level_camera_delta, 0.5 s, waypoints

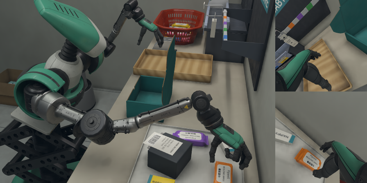R 279 656 703, -5 98 -17, 96 0 -27, 73, tips 15 3 124, 24 91 126, 6 91 125, -10 40 66, -22 39 59. L 63 568 1498, 0 100 0, -97 0 24, 96, tips 15 12 123, 21 -106 124, 4 -106 125, -13 -107 122, -28 -104 102. Base. Camera 1521, 0 50 87, 100 0 0

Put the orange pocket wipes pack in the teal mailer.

R500565501500500500501i500500500m500500500r499500501l500500500 L500500500 B500500500
